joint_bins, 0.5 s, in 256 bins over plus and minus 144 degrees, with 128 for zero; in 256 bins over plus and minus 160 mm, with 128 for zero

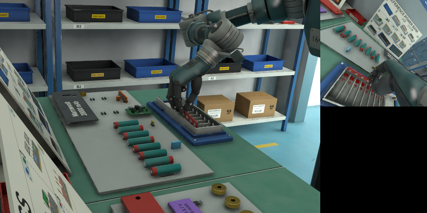R joints 59 41 -73 123 30 -94 76, 493 -75 57, 1 -5 -100, 100 -8 2, 0, tips 15 38 123, 24 53 125, 6 54 125, -10 43 56, -22 41 51. Torso joints 665. Base. Camera 987 770 419, -42 -84 -35, -90 43 7

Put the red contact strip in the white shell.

128 127 128 127 127 129 128 0 128 128 128 128 128 128 128 128 128 128 128 128 128 128 128 128 128 128 128
